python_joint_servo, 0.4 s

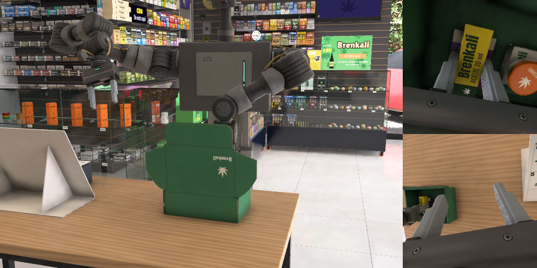R joints 127 66 -106 127 -69 3 -20, 500 -346 344, 48 22 -85, -3 -96 -27, 65. L joints 91 1 -119 95 -59 -13 -8, 508 28 46, 20 -4 -98, -18 -98 0, 31. Torso joints 785. Base. Camera 1814 164 494, -97 -15 -18, -15 99 -1
right.servo_j([2.216, 1.147, -1.856, 2.218, -1.212, 0.056, -0.355])
right.gripper.move(0.065)
left.servo_j([1.586, 0.024, -2.077, 1.653, -1.037, -0.231, -0.139])
left.gripper.move(0.031)
torso.move(0.785)
base.move(0.000, 0.000, 0.000)

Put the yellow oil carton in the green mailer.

right.servo_j([2.076, 0.933, -1.863, 1.989, -1.199, 0.197, 0.036])
right.gripper.move(0.048)
left.servo_j([1.658, 0.035, -2.029, 1.716, -1.093, -0.186, -0.089])
left.gripper.move(0.046)
